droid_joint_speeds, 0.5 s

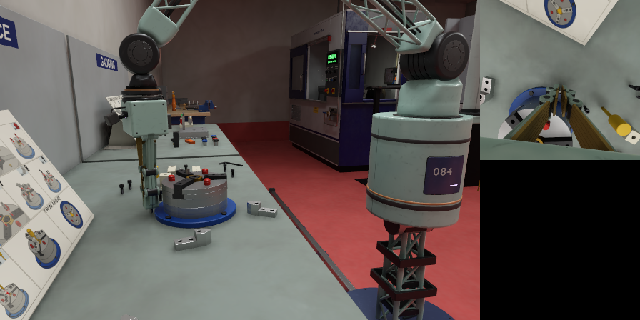R joints 79 55 88 0 37 -9, 192 -860 41, 0 0 -100, -94 -34 0, 6. Torso joints 219. Camera 977 -755 307, -96 15 -22, 15 99 -1

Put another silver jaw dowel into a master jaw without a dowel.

[0.00, -0.17, 0.00, 0.00, 0.16, 0.00, 1.00, 0.000]
